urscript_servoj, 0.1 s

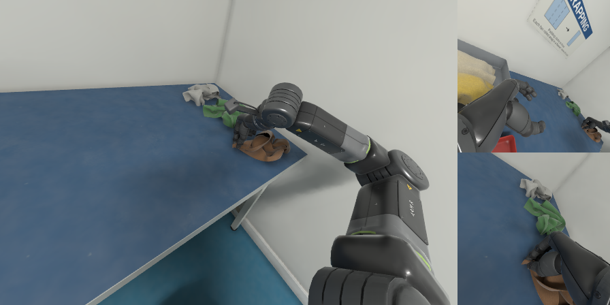R joints 134 86 -96 124 -114 87 -114, 497 -413 796, -1 0 -100, 87 -49 -1, 0, tips 14 38 125, 24 48 125, 6 50 126, -10 43 56, -22 41 51. L joints 111 79 -75 103 146 -41 29, 566 239 951, -7 -96 -26, -100 7 0, 56, tips 15 -12 124, 24 -83 125, 6 -82 125, -10 -40 66, -21 -39 60. Torso joints 66. Base. Head -42 26. Camera 254 -61 1117, 45 -60 -66, -62 -74 25
servoj([2.3415, 1.4938, -1.6823, 2.1662, -1.9820, 1.5265, -1.9901]) # right
rq_move(255) # right
set_thumb([0.014, 0.038, 0.125]) # right
set_index([0.024, 0.048, 0.125]) # right
set_middle([0.006, 0.050, 0.126]) # right
set_ring([-0.010, 0.043, 0.056]) # right
set_little([-0.022, 0.041, 0.051]) # right
servoj([1.9387, 1.3764, -1.3101, 1.7947, 2.5425, -0.7093, 0.4992]) # left
rq_move(107) # left
set_thumb([0.015, -0.012, 0.124]) # left
set_index([0.024, -0.083, 0.125]) # left
set_middle([0.006, -0.082, 0.125]) # left
set_ring([-0.010, -0.040, 0.066]) # left
set_little([-0.021, -0.039, 0.060]) # left
set_torso([0.066])
set_base([0.000, 0.000, 0.0000])
set_head([-0.7319, 0.4545])

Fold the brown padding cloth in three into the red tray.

servoj([2.3538, 1.4893, -1.6648, 2.1658, -1.9721, 1.5483, -1.9970]) # right
set_thumb([0.020, 0.078, 0.106]) # right
set_index([0.018, 0.031, 0.117]) # right
set_middle([0.004, 0.032, 0.115]) # right
set_ring([-0.010, 0.044, 0.056]) # right
set_little([-0.021, 0.041, 0.051]) # right
set_ring([-0.010, -0.040, 0.067]) # left
set_base([0.000, 0.000, 0.0003])
